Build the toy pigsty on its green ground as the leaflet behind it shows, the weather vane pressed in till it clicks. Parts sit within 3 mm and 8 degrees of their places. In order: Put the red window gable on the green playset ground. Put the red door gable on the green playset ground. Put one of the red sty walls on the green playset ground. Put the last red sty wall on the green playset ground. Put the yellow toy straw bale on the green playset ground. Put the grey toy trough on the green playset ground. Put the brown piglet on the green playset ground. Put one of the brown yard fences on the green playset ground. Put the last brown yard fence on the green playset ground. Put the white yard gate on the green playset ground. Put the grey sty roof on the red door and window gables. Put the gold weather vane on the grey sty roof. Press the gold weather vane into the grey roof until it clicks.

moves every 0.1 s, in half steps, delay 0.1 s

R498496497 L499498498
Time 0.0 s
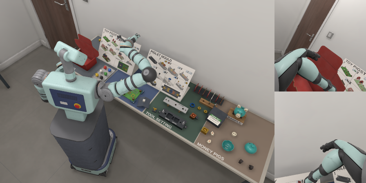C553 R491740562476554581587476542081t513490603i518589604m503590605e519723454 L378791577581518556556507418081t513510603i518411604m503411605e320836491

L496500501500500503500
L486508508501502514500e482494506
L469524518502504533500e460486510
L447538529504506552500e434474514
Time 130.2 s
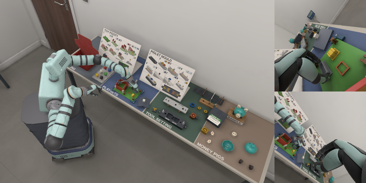C553 R437768452540591513567462564013t512526605i518552605m503553605e387761363 L499845518511599507420505559022t513484605i513437606m505462552e417808572

L498500500t500497500i500504500
Lt500501500i500499500
Lt500501500i500499500
Lt500502500i500498500
Lt500503500i500498500
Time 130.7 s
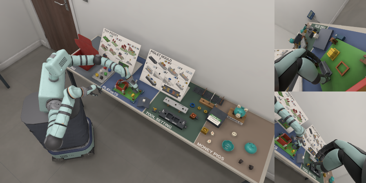C553 R437768452540591513567461564013t512526605i518552605m503553605e387761364 L499845518511599507420505559024t512485605i512434606m505462552e417808572

Lt500506500i500495500m500500502
Lt501510500i501493500m500501505
Lt501509500i500495500m500501507
L496494501t501508500m500501506
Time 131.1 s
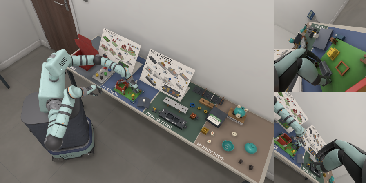C553 R437768452540591513567462564013t512526605i518552605m503553605e387761364 L499846518511599507420505559034t512493605i513428606m505463557e417808572

L496474501i500500499m500500505
L494450501t500500499
L482424500t500497500
L470404497m500500501
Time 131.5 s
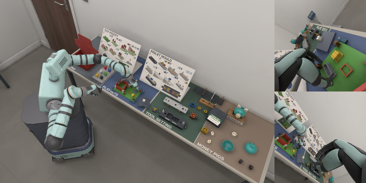C553 R438768452540591513567462564013t512526605i518552605m503553605e387761364 L498836518511599507420505559037t513495604i513428605m505464562e417803574

L466396496t500498500
L464394495
L462394495
L462394495
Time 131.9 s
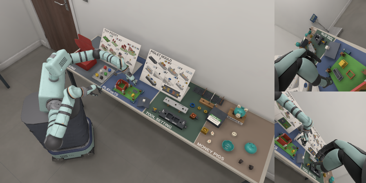C553 R437768452540591513567461564013t512526605i518552605m503553605e387761364 L491814517512599507420505559035t513493604i513428605m505464562e417792577

L462392495
L462392495
L462394495
L462396495
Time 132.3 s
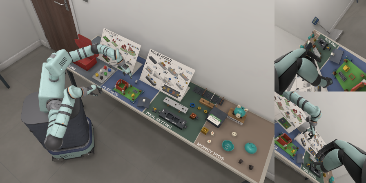C553 R437768452540591513567462564013t512526605i518552605m503553605e387761364 L483790515512599507420505559035t513493604i513428605m505464562e416778578

L464398497
L466404496
L472426497
L481448499
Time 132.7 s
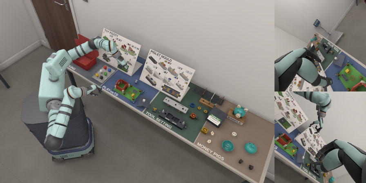C553 R437768452540591513567461564013t512526605i518552605m503553605e387761364 L476771514511599507420505559035t513493604i513428605m505464562e414765576

L490472500
hold
hold
hold
hold
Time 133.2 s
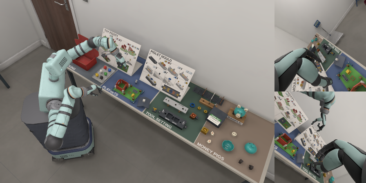C553 R438768452540591513567462564013t512526605i518552605m503553605e387761364 L475768514511599507420505559035t513493604i513428605m505464562e413763575

B499503503
B494513512
B487525525
B481537537
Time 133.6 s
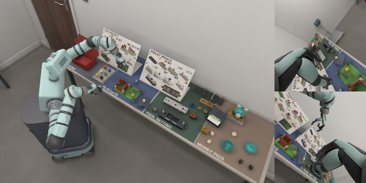C553 R436769459539591515564461566013t512526605i518552605m503553605e388762371 L471769522510599508417504556035t513493604i513428605m505464562e406763583

B477546545
B474550550
B474551551
L499496492502500500500 B476547547
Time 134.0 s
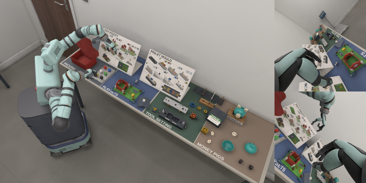C553 R422768496538591519553462575013t512526605i518552605m503553605e389762399 L447768564510599508410505543035t513493604i513428605m505464562e376763612

B479540541
B484530531
B491519518
hold
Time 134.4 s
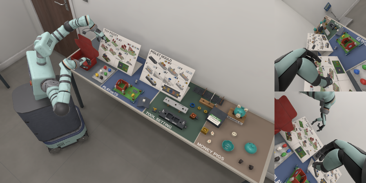C553 R410768517536591523546462580013t512526605i518552605m503553605e387761417 L428768587509599510406505535035t513493604i513428605m505464562e354763627

hold
hold
hold
hold
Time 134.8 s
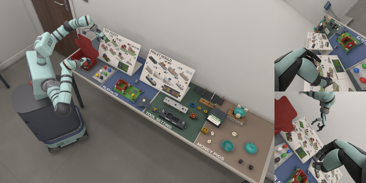C553 R412768515535591523546461580013t512526605i518552605m503553605e387762417 L431768585508599510406504535035t513493604i513428605m505464562e354763627

hold
hold
hold
hold
